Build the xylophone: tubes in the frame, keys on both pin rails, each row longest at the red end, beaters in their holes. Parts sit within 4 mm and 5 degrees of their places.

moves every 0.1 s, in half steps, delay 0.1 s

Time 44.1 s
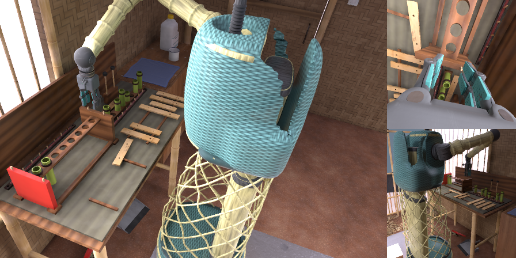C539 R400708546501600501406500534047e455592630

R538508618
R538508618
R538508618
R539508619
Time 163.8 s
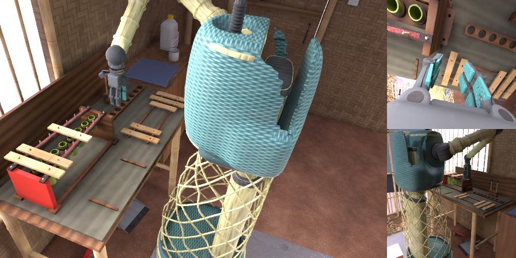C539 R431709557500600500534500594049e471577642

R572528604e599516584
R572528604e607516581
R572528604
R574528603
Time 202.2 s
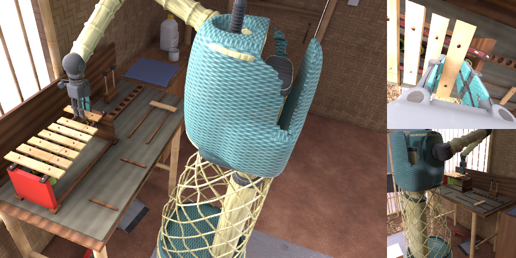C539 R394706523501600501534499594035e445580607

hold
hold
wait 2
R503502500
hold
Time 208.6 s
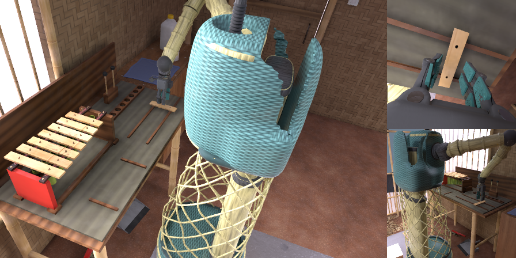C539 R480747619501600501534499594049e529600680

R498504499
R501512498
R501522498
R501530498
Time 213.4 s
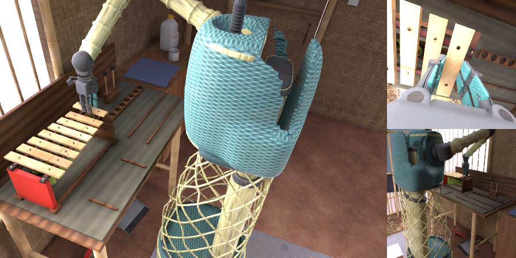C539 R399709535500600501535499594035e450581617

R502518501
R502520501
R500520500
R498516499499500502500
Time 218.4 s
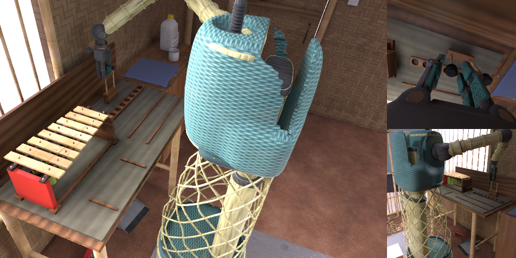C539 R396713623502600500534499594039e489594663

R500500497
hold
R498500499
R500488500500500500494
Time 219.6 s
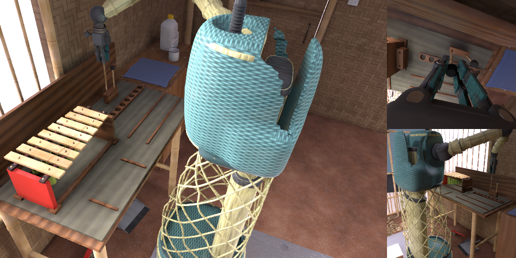C539 R397689621501600500534499594022e497582663

R524484387
R527496374
R527498374
R530500374e457474457
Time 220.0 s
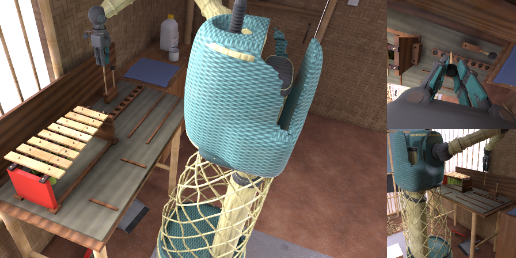C539 R402684599501600501534498594022e492575657

R531498372e456476456
R528500375
R527500377
R527506384
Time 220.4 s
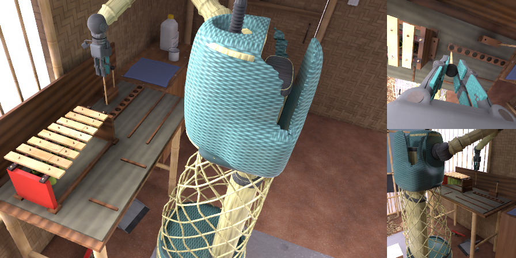C539 R408683572501600501534498594022e482569647

R523512399
R518524425
R514534450
R507532475
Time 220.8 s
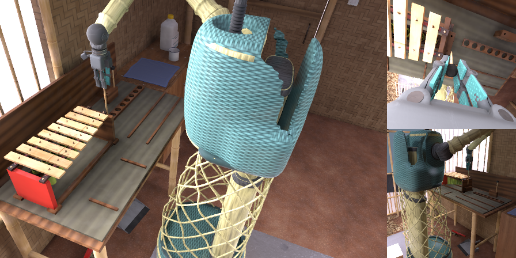C539 R413687549501600501534498594022e469566632

R503526490
hold
hold
hold
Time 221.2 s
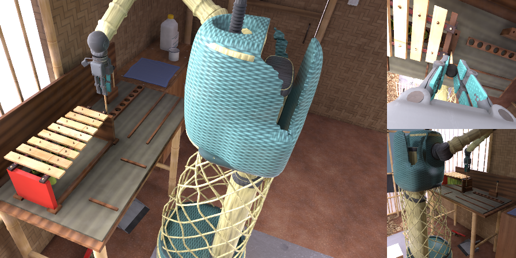C539 R414691547501600501534499594022e467568631

R500502500
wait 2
R498510499
R498518499
R497524500
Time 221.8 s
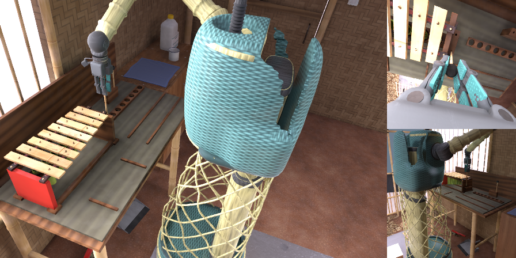C539 R414691547501600501534499594022e467568631

R497524500
R498522499
R500520497
R500520497
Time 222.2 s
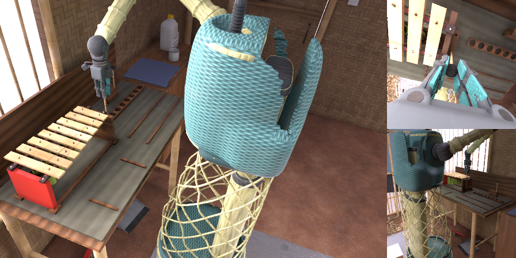C539 R413696547501600501534499594022e464571630

R501526498500498503500
R503536500
R504544501
R503538500
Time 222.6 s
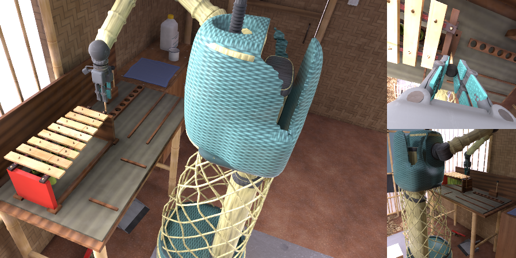C539 R414701547500600501533499594022e463573629

R500524500
R500510500
hold
hold
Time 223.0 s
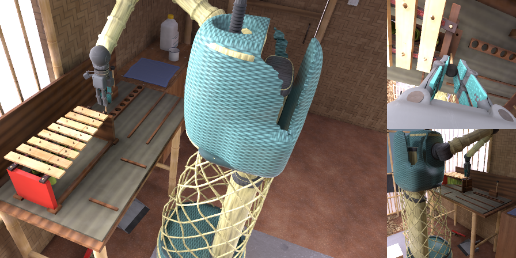C539 R414706547500600501533499594022e461575629

hold
R500504500500500500510
R501504498500502500503
R501504498500502500521
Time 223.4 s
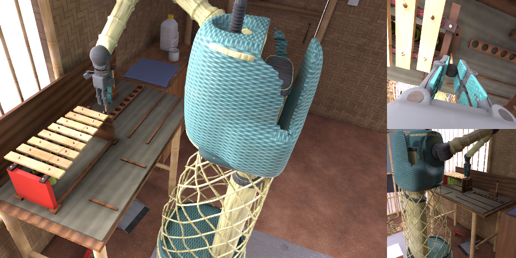C539 R414706547500600501533499594022e461575629

R498502499500500500500
hold
R500502500
hold
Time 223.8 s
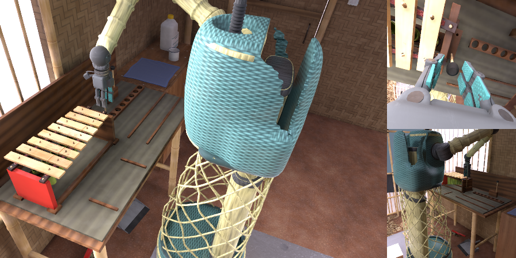C539 R414707547500600501534499594043e460575629

hold
hold
R501490498
R501474498
R500454500
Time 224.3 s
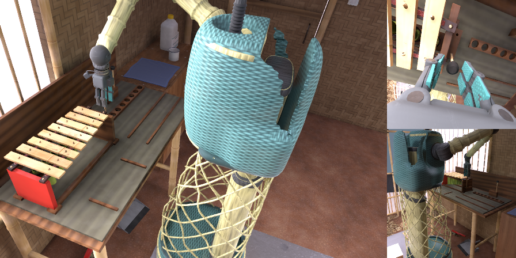C539 R414705547500600501534499594043e461575629

R500440503e532470517
R499440517e540472526
R497452536500500500497e545478533
R491470567e553492549
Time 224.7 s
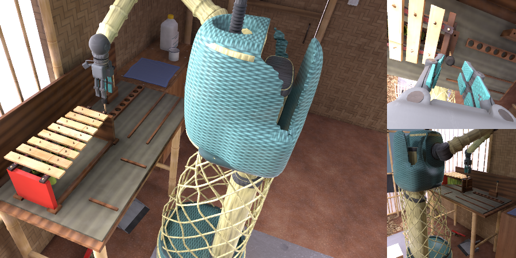C539 R414693550500600501534499594043e467569632

R488488594e558506563
R489502613e561516568
R486508619501500498500e563520566
R485510620e562522561
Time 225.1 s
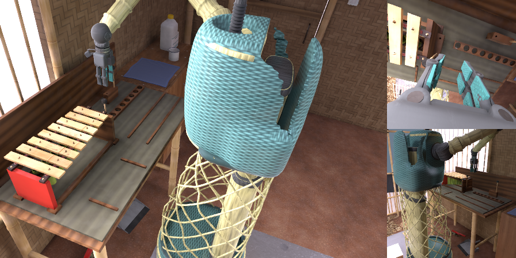C539 R411690571500600500534500594040e479570645

R486510619
R486508619
R485508620
R485510620
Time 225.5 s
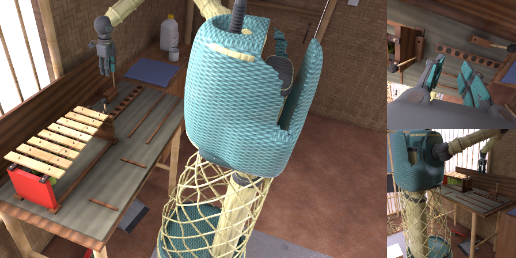C539 R408692597501600500534500594040e491576657

R486510619
R486510619501500498500
R487510614
R488516604
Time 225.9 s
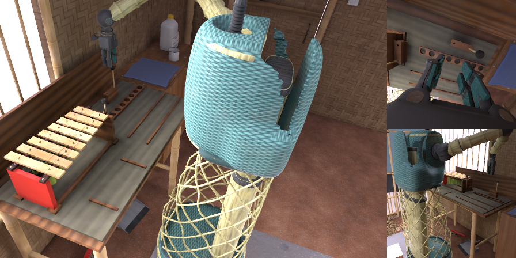C539 R406694622501600500533500594040e502582666

R490522588
R492530562
R495536539
R497532518
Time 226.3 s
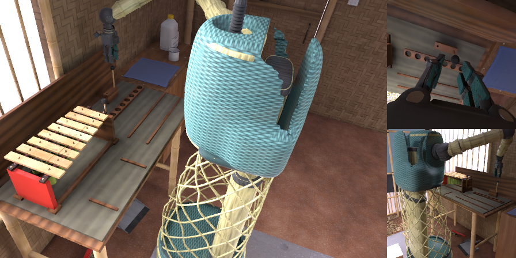C539 R404699640502600500533500594040e506587670

R498522506
R500510500
hold
hold
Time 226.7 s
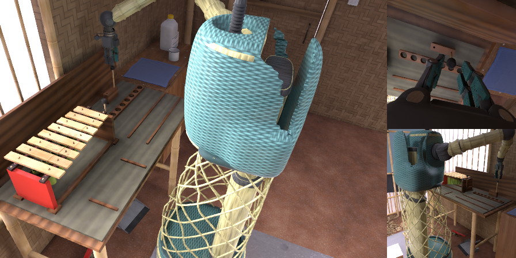C539 R403703642501600500533499594040e505590670

R500502497
hold
hold
R501508498
R501516498
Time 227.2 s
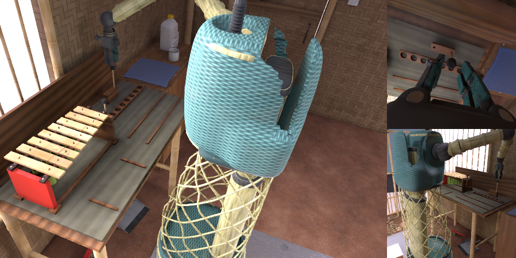C539 R403703642501600501533499594040e505590670

R501520498
R501524498
R501530498
R500534497
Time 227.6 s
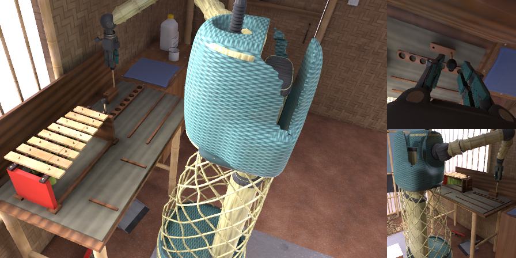C539 R404707642501600501534499594040e504591670

R500532497
R501526498
R501514498
R498504499500500500478
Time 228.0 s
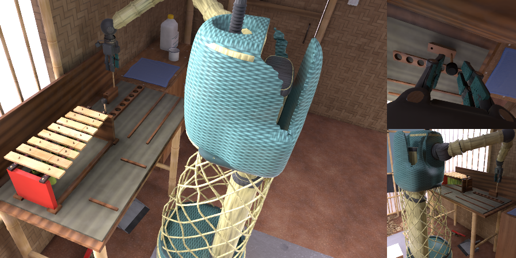C539 R404713641502600501533499594040e502594670

hold
hold
hold
R501498498
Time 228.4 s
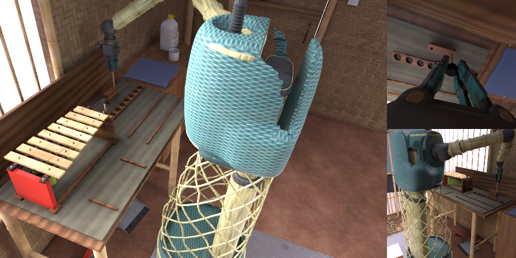C539 R404714641502600501533499594022e501594670

R501488498500500500494
R501472498
R500448497
R501426498e528472504
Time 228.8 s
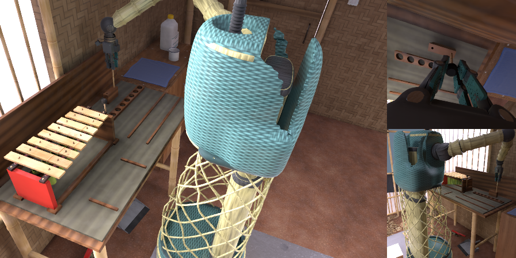C539 R404709642501600500534499594022e502593670

R501414498e530470503
R501414496
R498428476
R494446452
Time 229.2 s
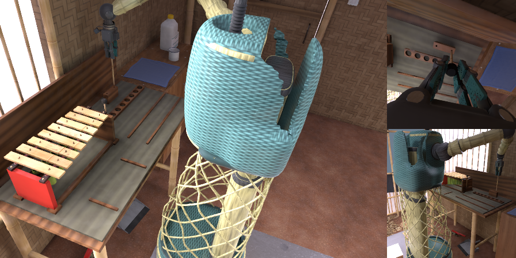C539 R404691641501600500534499594022e508586670

R491468417
R489484390
R489494377
R487496373
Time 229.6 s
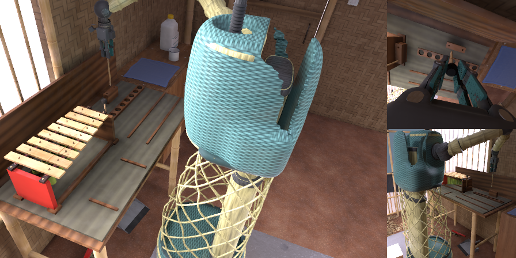C539 R402685622502600501534499594022e504580666

R488498375
R488500375
R488500372499500502500
R488500372
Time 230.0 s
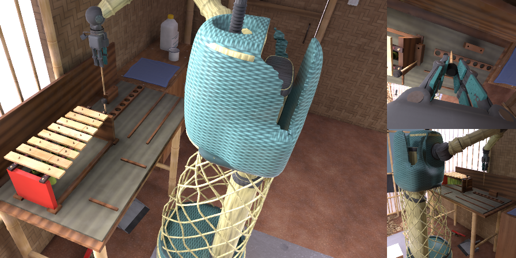C539 R399684595502600501534498594022e490574655

R488498375e437484441
R488498379
R489506387
R492514403
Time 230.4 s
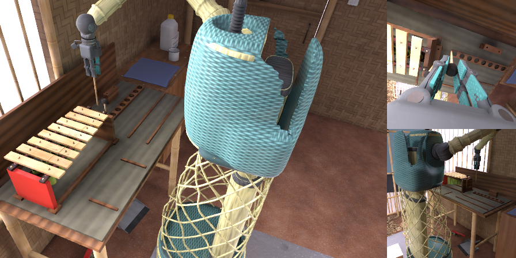C539 R397683568501600501534498594022e475570641

R494524427
R495532451
R497532478
R499526494
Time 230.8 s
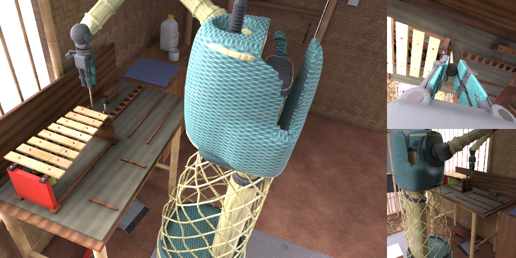C539 R395688554501600501534499594022e465570631

R500514500
hold
hold
R500510497
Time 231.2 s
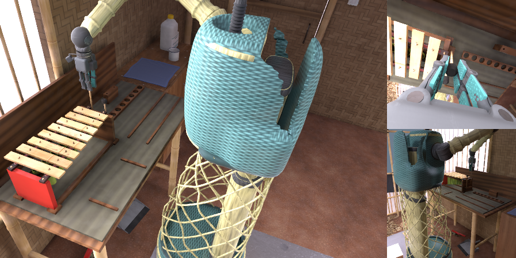C539 R395691554501600501534499594022e463572630

R501518498
R501522498
R501522498
R501522498
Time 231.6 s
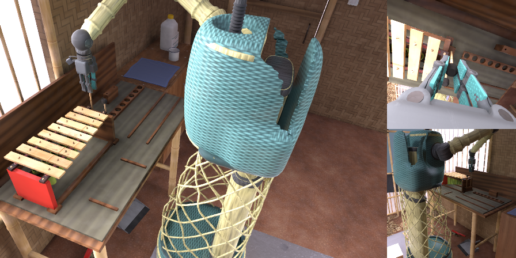C539 R395695554501600501533499594022e462573629

R501518498
R500520500
R500526500
R500538500
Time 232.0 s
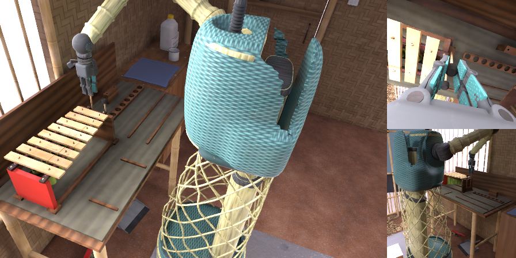C539 R395698554501600501534499594022e461575629

R500544500
R500536500
R500522500
R501510498
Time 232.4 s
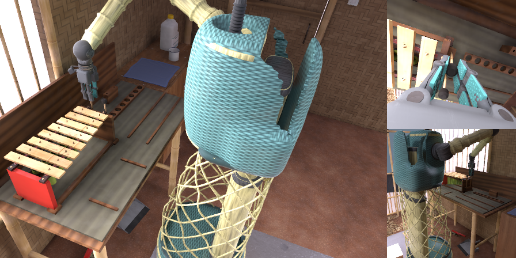C539 R395706554501600501534499594022e458579628

hold
hold
hold
R500502500500500500510
hold
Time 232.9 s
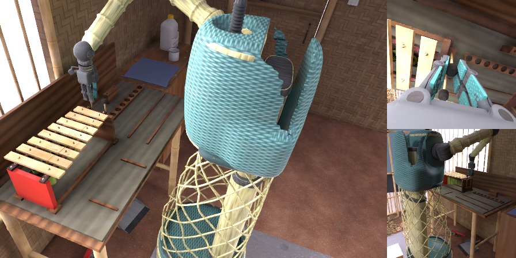C539 R395706554501600501533499594022e458579628

R501502498500500500518
hold
hold
hold
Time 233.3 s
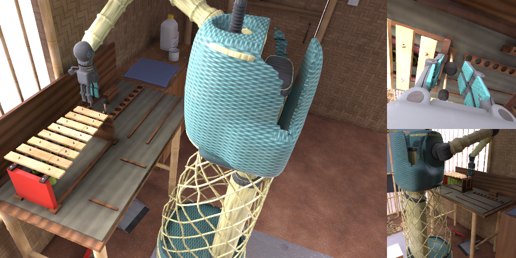C539 R395707554501600501533499594043e458579628

hold
hold
R500490500
R500474500
R501450498
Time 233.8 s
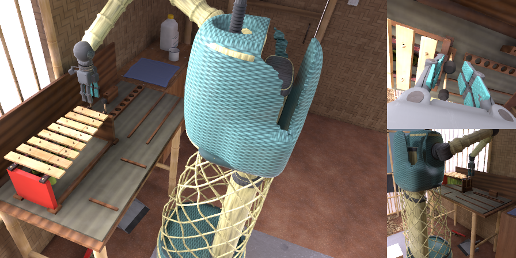C539 R395706554501600501533499594043e458579628

R505432496500500500540
R525420491500500500540
R545416484500500500540
R570420476500500500540
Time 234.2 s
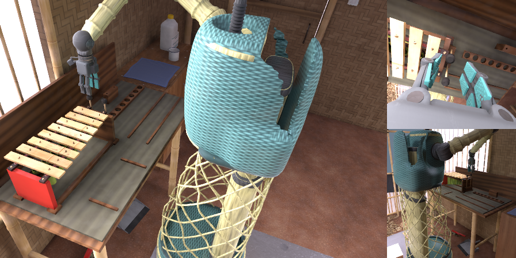C539 R397692553501600501534499594064e464571630

R583432471501500498527
R585446469
R572462472
R558484477
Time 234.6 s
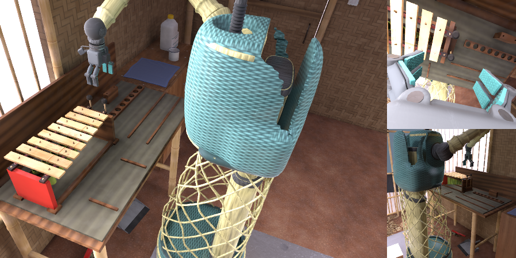C539 R413676547500600501534499594112e474559631

R545504484e512492504
R526516490
R509518495
R502514497
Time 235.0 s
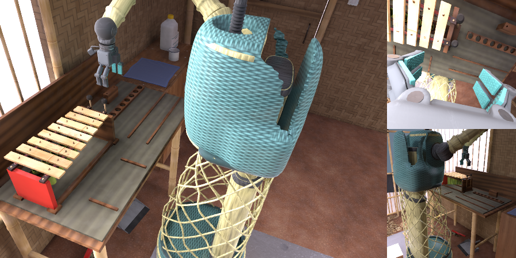C539 R423675544500600501534499594112e476556631

hold
hold
hold
hold
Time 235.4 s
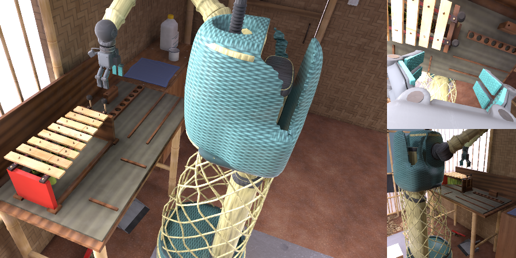C539 R424676544501600501534499594112e476557631

R500502500
hold
hold
hold
